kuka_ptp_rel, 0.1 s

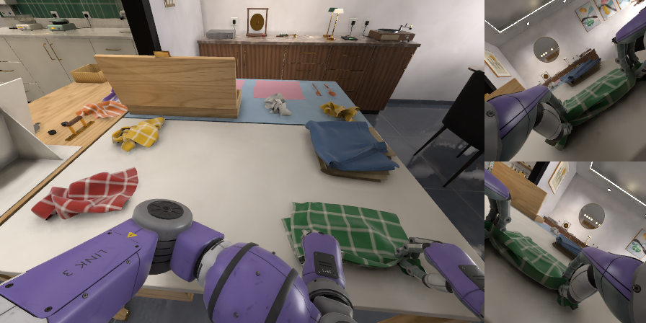R joints 109 107 -127 137 -39 -31 112, 369 -336 825, 42 6 -91, 90 5 42, 1, tips 16 42 122, 21 58 125, 4 57 125, -12 58 122. L joints 87 -2 -105 117 -7 -112 99, 370 -146 826, 41 -9 -91, -90 13 -42, 1, tips 17 -43 122, 21 -59 125, 4 -58 124, -12 -59 122. Torso joints 372. Base. Head 4 42. Camera 187 6 1258, 74 5 -67, 7 -100 0

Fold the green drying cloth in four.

R: PTP_REL {A1 -0.02, A2 0.44, A3 -0.23, A4 0.19, A5 -0.53, A6 0.14, A7 0.19}
R: GRIP(18.9)
R: SET_thumb({thumb_x -0.7, thumb_y -6.5, thumb_z 0.1})
R: SET_index({index_x -0.4, index_y 4.5, index_z -0.2})
R: SET_middle({middle_x -0.2, middle_y 4.8, middle_z -0.3})
R: SET_ring({ring_x 0.0, ring_y 4.6, ring_z 0.0})
L: PTP_REL {A1 -0.11, A2 -0.16, A3 -0.09, A4 0.18, A5 -0.11, A6 -0.36, A7 -0.01}
L: GRIP(20.0)
L: SET_thumb({thumb_x 0.3, thumb_y 5.5, thumb_z -0.7})
L: SET_index({index_x -0.3, index_y -2.9, index_z 0.0})
L: SET_middle({middle_x 0.1, middle_y -4.3, middle_z -0.4})
L: SET_ring({ring_x 0.0, ring_y -3.3, ring_z 0.0})
